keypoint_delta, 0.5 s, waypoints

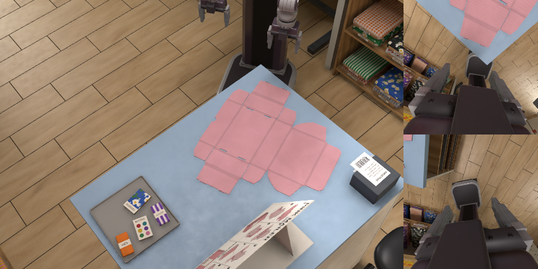R -45 1412 1497, -1 100 0, -95 -1 32, 94. L 217 1391 1312, -1 100 0, -95 -1 32, 94. Base. Camera 1584, -6 83 55, 100 7 0

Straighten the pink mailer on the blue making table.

R495501501500499500500500500 L494499501502501500502500500 B542410632
